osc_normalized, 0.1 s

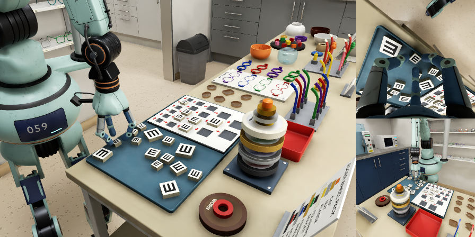R 274 154 35, 0 -1 -100, -44 90 0, 31, tips 0 -24 147, 20 12 146, -20 12 147. Base. Camera 905 -59 485, -70 48 -52, 57 82 -2

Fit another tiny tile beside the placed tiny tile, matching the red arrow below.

[0.002, -0.002, -0.001, -0.005, 0.003, 0.169, 0.56, 0.000, 0.000, 0.000, 0.000, 0.000, 0.000, 0.000, 0.000, 0.000, 0.000, 0.000, 0.000]
